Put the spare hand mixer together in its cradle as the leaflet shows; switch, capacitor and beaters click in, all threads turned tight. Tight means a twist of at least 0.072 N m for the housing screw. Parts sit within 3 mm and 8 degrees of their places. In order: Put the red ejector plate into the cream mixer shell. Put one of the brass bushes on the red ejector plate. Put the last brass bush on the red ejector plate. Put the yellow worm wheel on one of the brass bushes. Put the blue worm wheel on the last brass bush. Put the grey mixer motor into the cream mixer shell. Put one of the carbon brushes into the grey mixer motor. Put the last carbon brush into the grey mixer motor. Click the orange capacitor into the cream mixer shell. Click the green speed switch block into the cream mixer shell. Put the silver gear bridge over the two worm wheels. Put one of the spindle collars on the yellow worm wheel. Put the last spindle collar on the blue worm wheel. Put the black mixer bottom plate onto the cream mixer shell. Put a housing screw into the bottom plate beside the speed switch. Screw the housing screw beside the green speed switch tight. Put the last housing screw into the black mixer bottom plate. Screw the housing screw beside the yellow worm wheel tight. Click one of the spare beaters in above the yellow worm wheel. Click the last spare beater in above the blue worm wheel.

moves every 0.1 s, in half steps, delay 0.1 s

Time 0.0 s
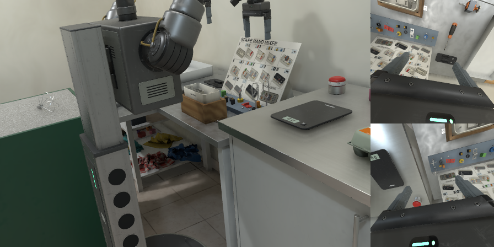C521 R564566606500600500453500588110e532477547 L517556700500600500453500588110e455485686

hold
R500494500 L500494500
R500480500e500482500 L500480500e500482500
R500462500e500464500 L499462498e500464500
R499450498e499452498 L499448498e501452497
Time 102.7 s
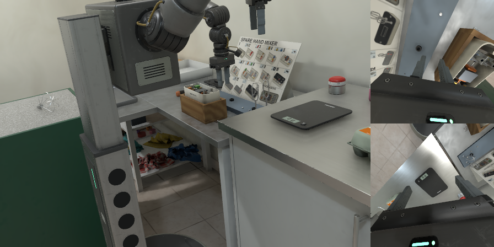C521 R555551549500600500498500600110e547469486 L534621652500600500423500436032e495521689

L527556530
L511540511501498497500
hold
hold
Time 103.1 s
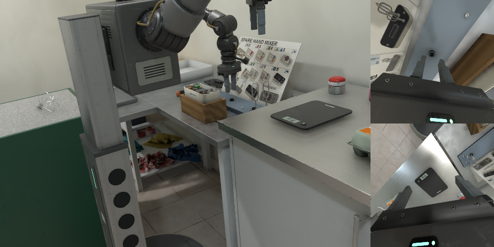C521 R555551549500600500498500600110e547469486 L540631659499600500427499432032e497529688

hold
hold
L500522500
L500542500
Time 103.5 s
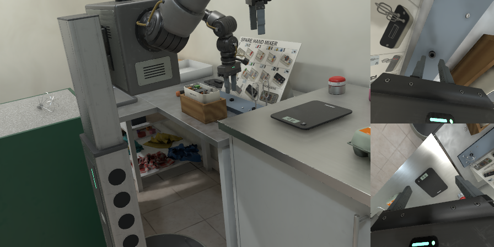C521 R555551549500600500498500600110e547469486 L540631659500600500427500432032e497530688

L500550500
L501542502
L500526500
hold
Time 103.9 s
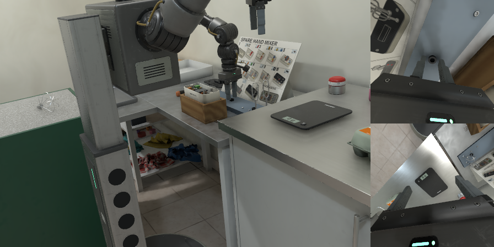C521 R555551549500600500498500600110e547469486 L540640659500600500427500432032e498536687

L500500500500500500500
L500500500500500500468
hold
hold
hold
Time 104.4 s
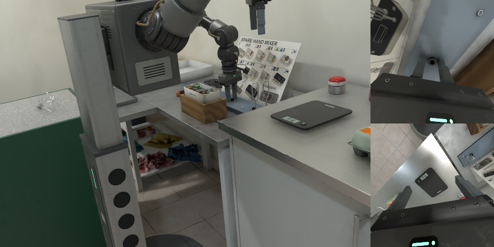C521 R555551549500600500498500600110e547469486 L540642659500600500427500432032e498537687

hold
hold
hold
hold
L498468501
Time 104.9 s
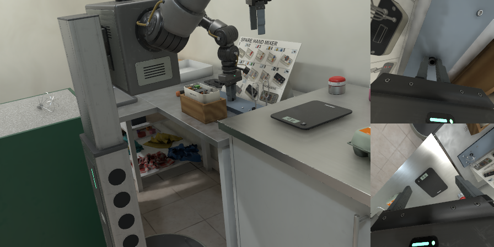C521 R555551549500600500498500600110e547469486 L540642659500600500427500432019e498537687

L497434499500498500500
L488418487500490500500
L475424471498480501500
L461432453498464501500
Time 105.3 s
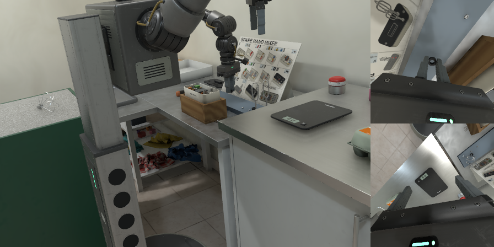C521 R555551549500600500498500600110e547469486 L539629657501600500430500428019e497530689

L450436441501450502500e495458498
L443442435501444502500e499460492
L441446429501442502500
L437454424499440503500
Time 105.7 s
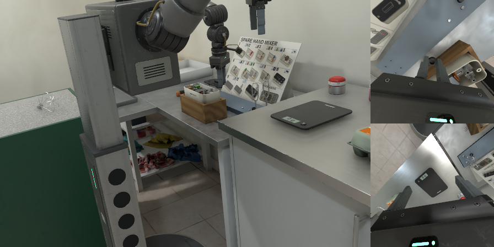C521 R555551549500600500498500600110e547469486 L529616645501600500459500409019e495521689

L437464424498438501500
L433472421500436500500e523468462
L434482423501438502500e530456447
L446496438499450503500e527472450
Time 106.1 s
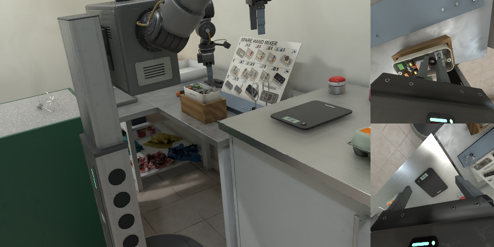C521 R555551549500600500498500600110e547469486 L515609630501600500501500400019e498516684

L465508458499464503500
L483510479
L493506494500494500500
L498502501
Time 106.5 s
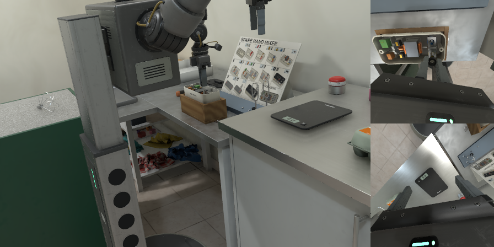C521 R555551549500600500498500600110e547469486 L509610623500600500522500403019e502513676

hold
hold
hold
L500502500
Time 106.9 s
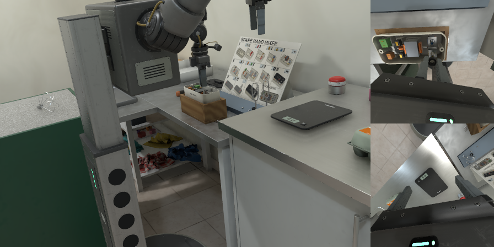C521 R555551549500600500498500600110e547469486 L509610623500600500523500403019e502513676

L500506500
L500510500
L500510500
L500512500
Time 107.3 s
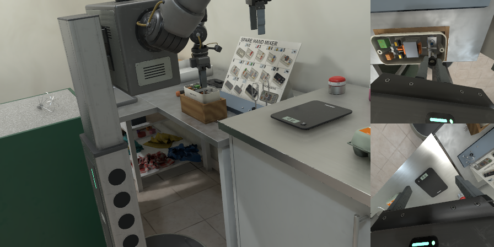C521 R555551549500600500498500600110e547469486 L509611623500600500523500403019e503514676

L500512500
L500512500
L500512500
L500512500
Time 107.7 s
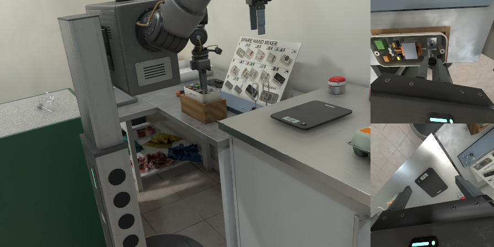C521 R555551549500600500498500600110e547469486 L509614623500600500523500403019e503516676

L500512500
L500512500
L499512498
L497512499
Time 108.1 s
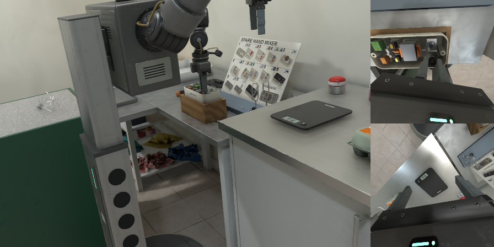C521 R555551549500600500498500600110e547469486 L509616623500600500523500403019e504519676

L498512501
L500512500
L500510500
L500512500
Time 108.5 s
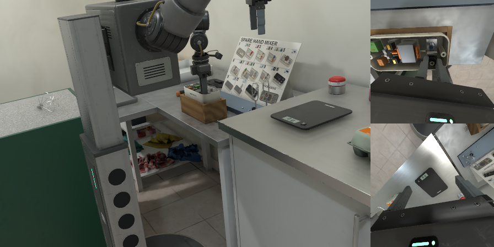C521 R555551549500600500498500600110e547469486 L509619622500600500523500403019e505521676

L500512500
L500508500
L500500500
hold
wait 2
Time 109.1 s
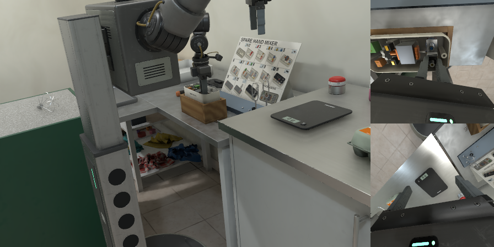C521 R555551549500600500498500600110e547469486 L509620622500600500523500403019e505523676

hold
hold
L500500500500500500510
L500500500500500500505
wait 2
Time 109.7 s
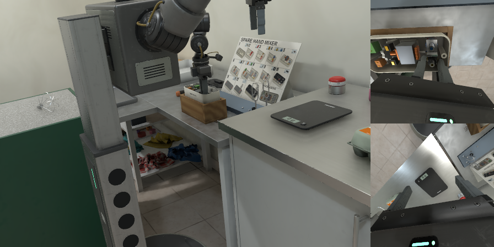C521 R555551549500600500498500600110e547469486 L509620622500600500523500403027e505523676

L500498500
L500476500
L500450500500498500500
L513450499499480503500
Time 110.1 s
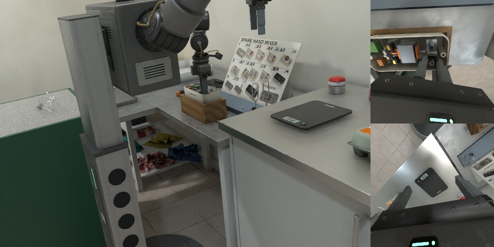C521 R555551549500600500498500600110e547469486 L509617622500600500523500403024e505521676

L532466498498456505508
L549484497496434506500
L556494499494422507500
L559500497494414507500
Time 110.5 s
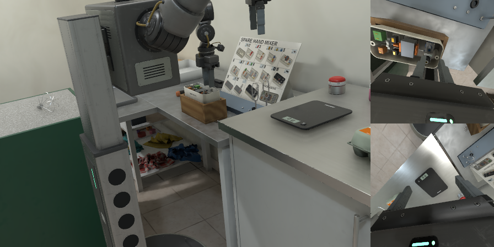C521 R555551549500600500498500600110e547469486 L516611622497600498554500416032e503516676

L561502496494414507500e503516503
L562504494493414505500e504518500
L563508496493414503500e503524503
L563512496492416501500e502530506
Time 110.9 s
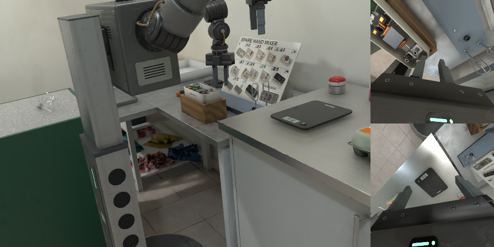C521 R555551549500600500498500600110e547469486 L529612621496599491593500463032e503520677

L564516498491416499500
L564520498491414499500
L566522497490414497500
L568526496491414495500
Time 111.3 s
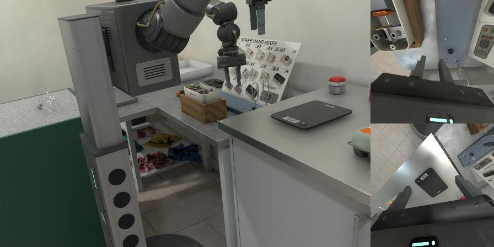C521 R555551549500600500498500600110e547469486 L542615621503599484597500523032e504527678

L566530497491416495500
L562534498493414494500e513540488
L555538501495418493500e510540483
L539548501498444494500e508544484
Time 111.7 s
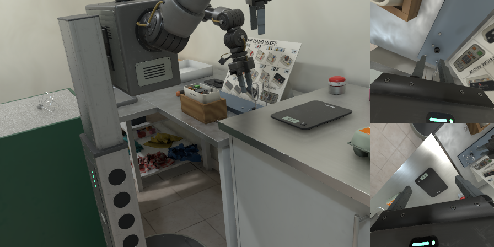C521 R555551549500600500498500600110e547469486 L555622620516597485567501574032e506536676

L522556500498476496500e505544487
L509542501
L502520499
hold
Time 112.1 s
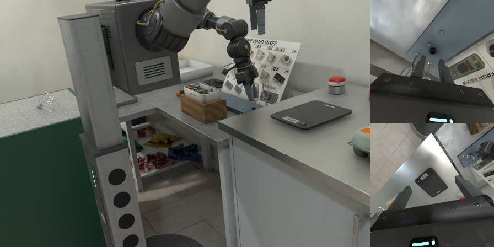C521 R555551549500600500498500600110e547469486 L560631620521597487552500585032e508544673

hold
L500498500
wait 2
L501498502
hold
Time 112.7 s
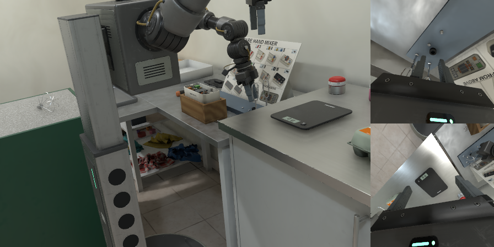C521 R555551549500600500498500600110e547469486 L560631620521597487553500585032e508544673

hold
hold
L499522498
L497542499
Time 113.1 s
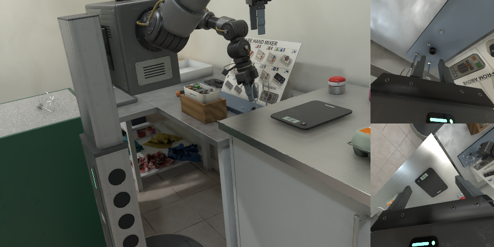C521 R555551549500600500498500600110e547469486 L560631620521597487553500585032e508544673

L497550499
L500542500
L500528500
hold
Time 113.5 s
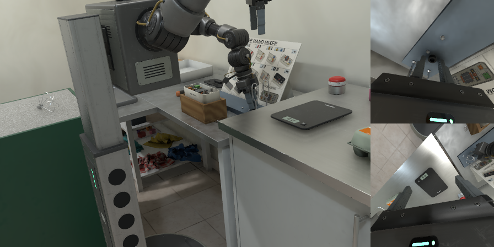C521 R555551549500600500498500600110e547469486 L560640620521597487553500585032e507550672

hold
L500498500500500500468
hold
hold
hold
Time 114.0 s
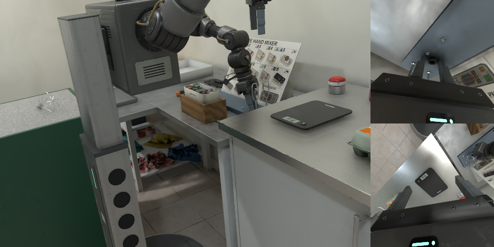C521 R555551549500600500498500600110e547469486 L560641620521597487553500585031e507551671

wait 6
L498502501
hold
hold
L499482498
L496462500500504500500
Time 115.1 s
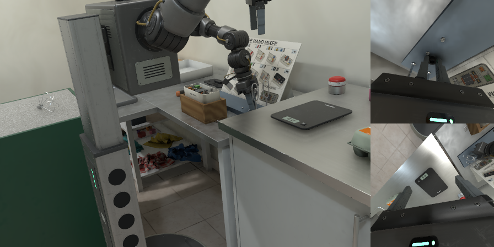C521 R555551549500600500498500600110e547469486 L560641620521597487553500585018e507552672

L481444501500524500500e494454522
L460442503500548500500e486448534
L444438506500568500500e480440541
L435438510498580501500
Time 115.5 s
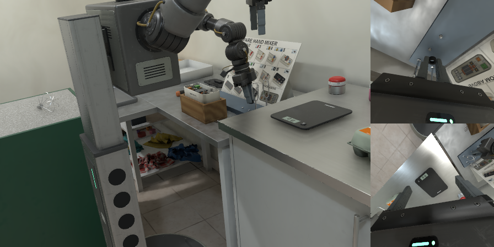C521 R555551549500600500498500600110e547469486 L556631620519597484566500575018e506544676

L433442510499584503500
L430444509501586502500
L430448509500586500500
L430454509500586500500
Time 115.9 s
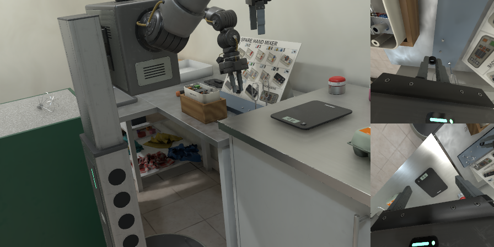C521 R555551549500600500498500600110e547469486 L543619622507597476596500528018e501532683

L429462512499586503500e486450508
L429468512501584502500
L432472513501584502500
L434478514501582502500
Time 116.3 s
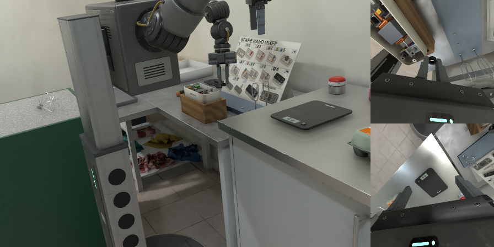C521 R555551549500600500498500600110e547469486 L528611624492597477595500468018e497523686

L448492511499564503500
L466506507500542500500
L484508504500522500500
hold
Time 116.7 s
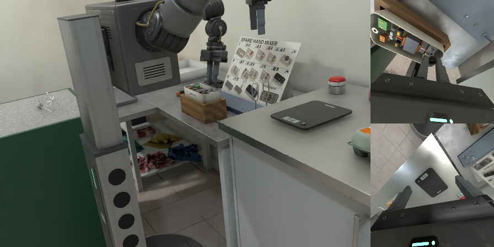C521 R555551549500600500498500600110e547469486 L518609627482597483571500429018e497518686

L500500500
hold
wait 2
L499502498
L499506498
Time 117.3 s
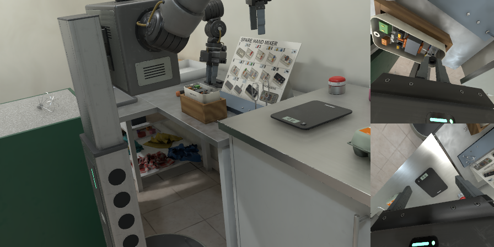C521 R555551549500600500498500600110e547469486 L517609627482597483568500427018e497518685

L500510500
L500510500
L500512500
L500512500
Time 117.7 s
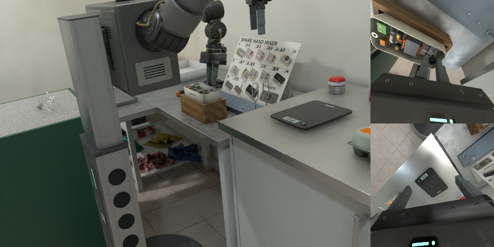C521 R555551549500600500498500600110e547469486 L517611627482597483568500427018e497519685

L500512500
L500512500
L500512500
L500512500
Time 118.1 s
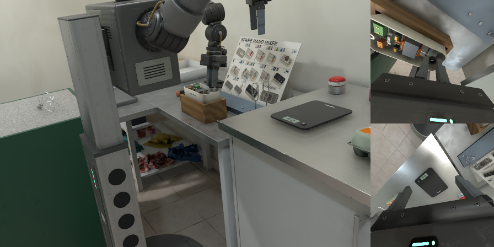C521 R555551549500600500498500600110e547469486 L517614627482597483568500427018e498521685

L500512500
L497512499
L498510501
L500510500
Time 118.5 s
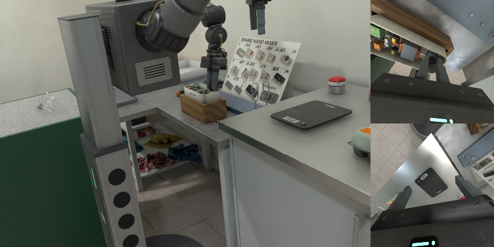C521 R555551549500600500498500600110e547469486 L517616627482597483568500427018e498523685

L500512500e502502499
L500512500
L500512500
L500512500
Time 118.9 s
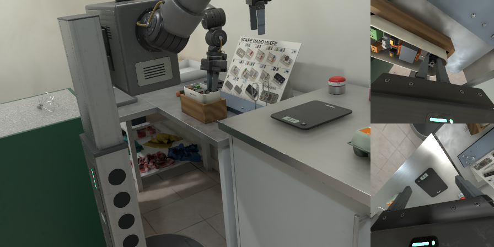C521 R555551549500600500498500600110e547469486 L517619627482597483568500427018e499524685

L500510500
L500500500
hold
hold
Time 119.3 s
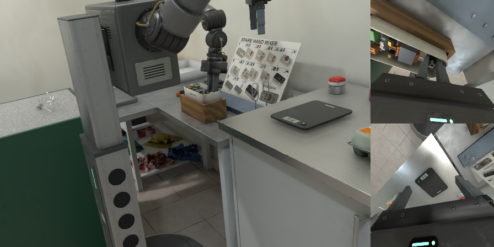C521 R555551549500600500498500600110e547469486 L517620627482597483568500427018e499525685

hold
hold
hold
L500500500500500500510
L500500500500500500506
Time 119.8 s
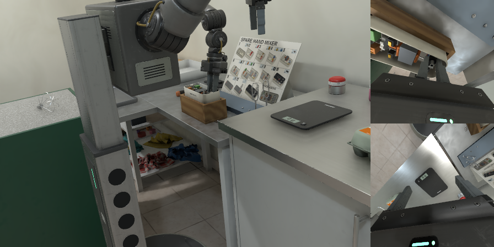C521 R555551549500600500498500600110e547469486 L517620627482597483568500427018e499525685

hold
L500478500
L500442500
L500422500
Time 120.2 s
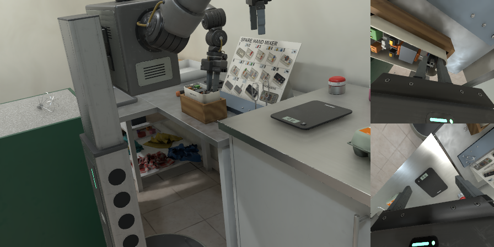C521 R555551549500600500498500600110e547469486 L517617627482597483568500427024e499524685

L497422499
L497446499
L500474500
hold
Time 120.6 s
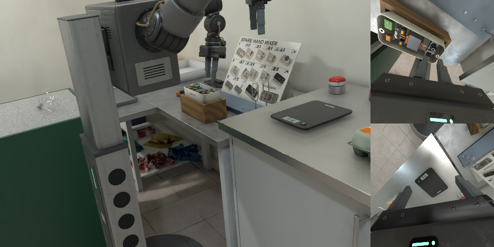C521 R555551549500600500498500600110e547469486 L517603627482597483568500427024e496514685

hold
hold
B500500498
B500500488
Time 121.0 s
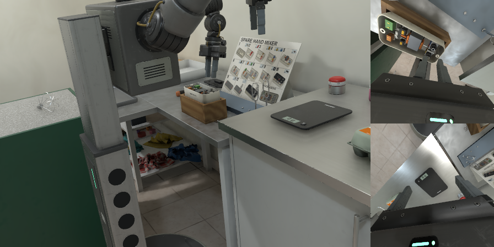C521 R555551549500600500498500600110e547469486 L517603627482597483568500427024e496514685

B500500470
R500500496 L501500497 B500500453
B500500444
B500500444
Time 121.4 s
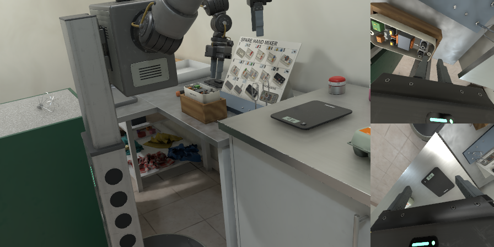C521 R553551537500600500508500600110e540469478 L523604619480597485560500420024e506514681

B500500452
B500500466
B500500484
B496500488
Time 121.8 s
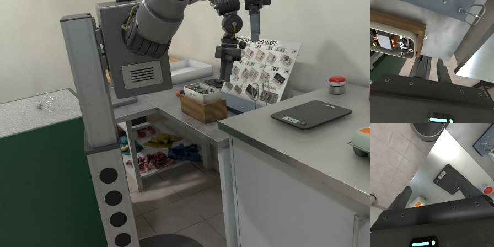C521 R549551522500600500521500598110e527469464 L530603607478597488549500413024e522514670

B488500475
B481501458
B479501450
B481501455
